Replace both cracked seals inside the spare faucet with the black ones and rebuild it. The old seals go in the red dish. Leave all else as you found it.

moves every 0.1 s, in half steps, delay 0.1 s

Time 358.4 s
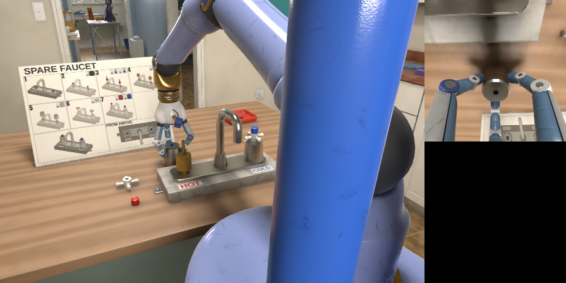C524 R472595463500600500401500516046t500471647i527516646m472516646e509495401

Rm510494497
hold
Ri489494496
R500498500
R500488500
R501474498
R502458496
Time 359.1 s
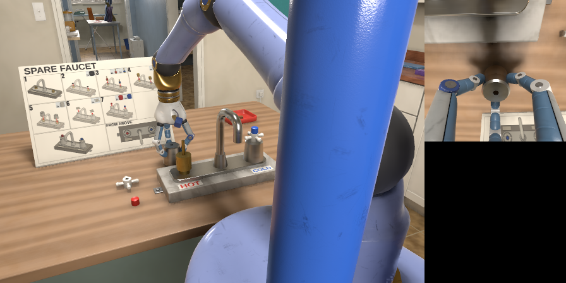C524 R472594463500600500401500515045t500471646i527515646m472516646e510493400

R503442495
R507426483
R511416472
R515412456498498499500
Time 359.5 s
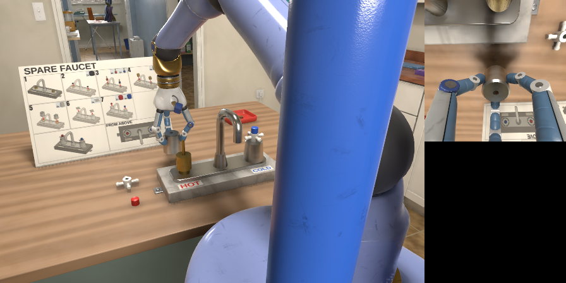C524 R473580460500600501401500515045t500471646i527516646m472516646e513483395

R519414442
R526424430
R530434423
R530448423
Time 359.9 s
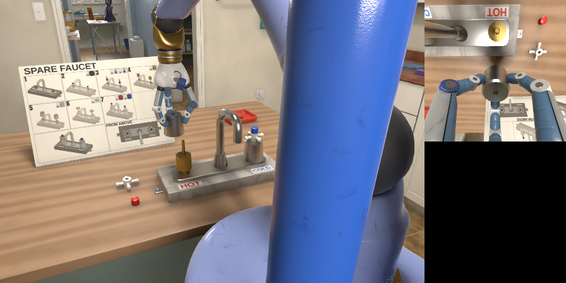C524 R478564447500600501401500515045t500471646i527516646m472516646e519467382

R528464426
R524482438
R517496450
R510506469
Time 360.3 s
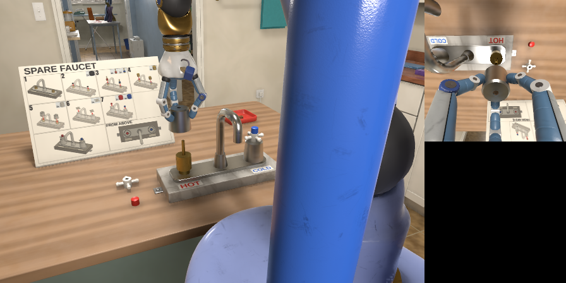C524 R483557433500600501401500515045t500471646i527516646m472516646e523458371

R505508487
R502506496
hold
hold
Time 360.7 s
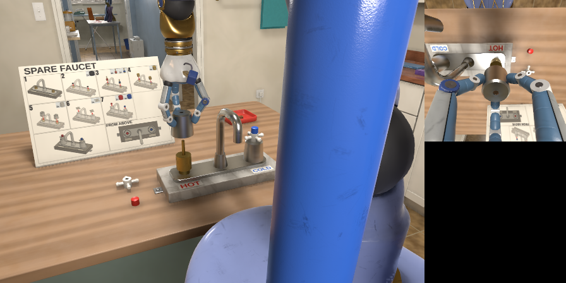C524 R484559430500600500401500515045t500471646i527516646m472516646e524458370

hold
hold
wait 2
R500512500
R501526498
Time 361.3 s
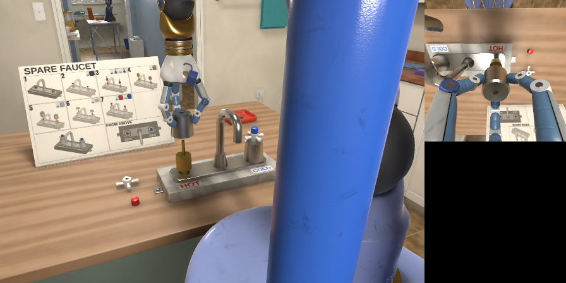C524 R484560430500600500401500515045t500471646i527516646m472516646e523458371

R501540498
R501548498
R501548498t500508497i489495496m511495496
R500540500
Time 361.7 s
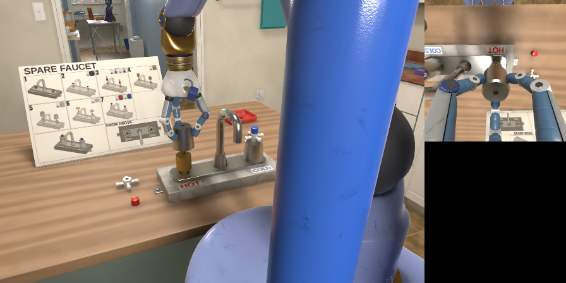C524 R484569430500600500401501515045t500471646i527516646m472516646e522461375

R501528498
R501518498
hold
hold
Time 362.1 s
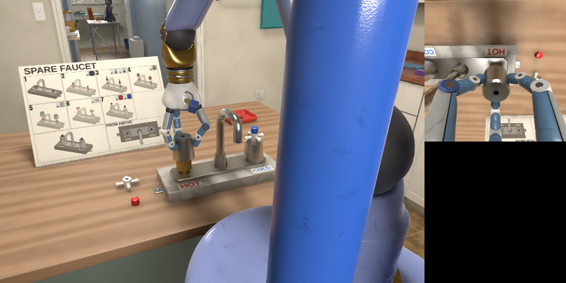C524 R484574430500600500401501515045t500471646i527516646m473516646e521462376

hold
R500500500
R500502500
R500504500
R500508500
